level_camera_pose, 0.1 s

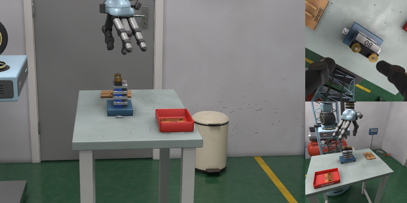R -121 301 1785, 1 100 1, 58 0 -82, 69, tips 0 -47 176, 30 121 160, 0 45 178, -30 124 157. Camera 533, 0 27 96, 100 -1 0
R470575696501600501558500418069t500500500i500500500m500500500r500500500

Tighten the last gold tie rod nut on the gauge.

R470571696500600500558500418070i500503498r500501500
